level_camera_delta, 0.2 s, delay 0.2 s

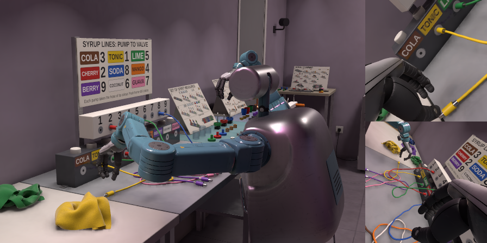R 197 233 1916, -15 98 -12, -87 -19 -45, 25, tips 15 27 125, 24 66 125, 6 67 126. L -252 446 1400, -6 100 -4, 80 2 -59, 24, tips 16 -28 124, 24 -67 125, 6 -66 125. Base. Camera 520, 0 18 98, 100 0 0

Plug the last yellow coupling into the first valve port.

R500500500500500500499t500500500i500500500m500499500 L503542501500500500501t500500500m500500500 B500500500
